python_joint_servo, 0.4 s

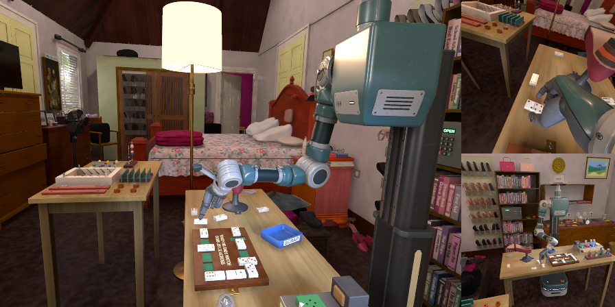R joints 3 12 -21 98 -31 -89 116, 487 -214 842, 39 1 -92, 3 -100 1, 21, tips 15 22 125, 15 72 126, 6 43 74, -10 40 66, -21 39 60. Torso joints 836. Base. Camera 411 699 1217, -2 -99 -17, -100 2 3
arm.servo_j([0.045, 0.205, -0.369, 1.704, -0.541, -1.559, 2.028])
arm.gripper.move(0.021)
arm.move_thumb(0.015, 0.022, 0.125)
arm.move_index(0.015, 0.072, 0.126)
arm.move_middle(0.006, 0.043, 0.074)
arm.move_ring(-0.010, 0.040, 0.066)
arm.move_little(-0.021, 0.039, 0.060)
torso.move(0.836)
base.move(0.000, 0.000, 0.000)

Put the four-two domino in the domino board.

arm.servo_j([0.039, 0.207, -0.367, 1.675, -0.557, -1.526, 2.059])
arm.move_middle(0.006, 0.044, 0.075)
arm.move_ring(-0.010, 0.041, 0.065)
arm.move_little(-0.021, 0.039, 0.059)
